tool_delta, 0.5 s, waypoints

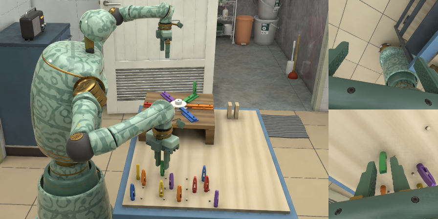R -3 802 1179, 0 100 1, 81 0 -59, 24. L 6 647 1973, -1 100 0, 21 0 -98, 110. Base. Camera 864, 0 44 90, 100 -1 0

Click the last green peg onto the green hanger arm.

R500500500500500500476 L500501500 B500500500
